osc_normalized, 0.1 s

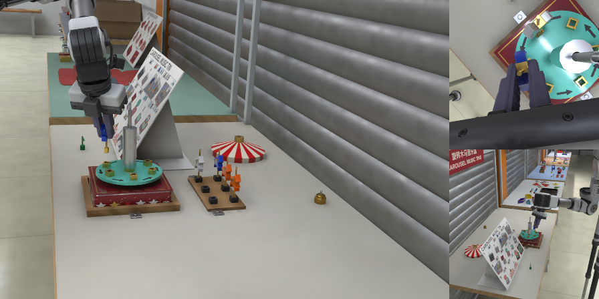R 593 -39 151, 19 37 -91, 89 -46 0, 11. Base. Camera 496 -1214 509, 29 90 -31, 96 -28 7

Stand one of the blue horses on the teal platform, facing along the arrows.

[0.000, 0.001, -0.022, 0.000, 0.000, 0.000, 1.00, 0.000, 0.000, 0.000]
